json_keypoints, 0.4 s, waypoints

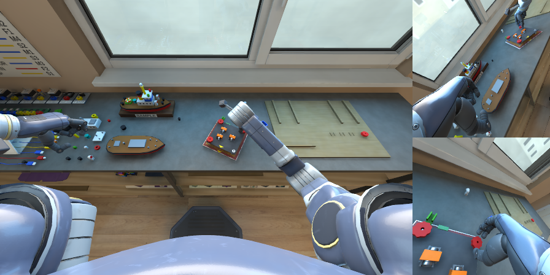R 519 -185 59, 0 0 -100, 71 -71 0, 30, tips 14 25 124, 24 70 125, 6 69 125, -10 41 57, -22 41 52. L 344 421 232, 0 -1 -100, -88 48 0, 21, tips 17 -22 107, 17 -72 108, 6 -43 74, -10 -40 66, -21 -39 60. Base. Head 0 57. Camera 102 2 632, 54 0 -84, 0 -100 0
{"right": {"points": [518.5, -185.1, 178.8, 501.1, -167.5, 58.8, 536.3, -202.6, 58.8], "thumb": [14.2, 24.7, 124.4], "index": [23.9, 69.8, 125.0], "middle": [5.9, 69.1, 124.8], "ring": [-10.0, 41.4, 57.0], "little": [-22.3, 41.5, 51.7]}, "left": {"points": [344.1, 421.9, 351.9, 326.3, 430.9, 231.8, 361.7, 411.3, 232.0], "thumb": [17.0, -22.2, 106.6], "index": [16.7, -72.0, 107.5], "middle": [6.1, -43.4, 74.2], "ring": [-9.7, -40.2, 66.3], "little": [-21.4, -39.1, 59.7]}, "base": [0.0, 0.0, 0.000], "head": [0.000, 1.000]}

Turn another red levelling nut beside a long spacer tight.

{"right": {"points": [518.0, -185.0, 178.3, 490.8, -187.9, 58.4, 544.9, -182.6, 58.3], "thumb": [14.9, 21.8, 124.3], "index": [23.9, 70.6, 125.0], "middle": [5.9, 71.1, 124.8], "ring": [-10.0, 40.1, 65.3], "little": [-21.2, 38.7, 56.9]}, "left": {"points": [344.3, 421.5, 352.1, 326.5, 430.3, 232.0, 362.0, 410.6, 232.1], "thumb": [17.3, -22.5, 106.7], "index": [16.7, -72.1, 107.6], "middle": [6.1, -43.3, 74.7], "ring": [-10.0, -39.9, 66.9], "little": [-20.6, -39.3, 59.3]}, "base": [0.0, -0.4, 0.000]}
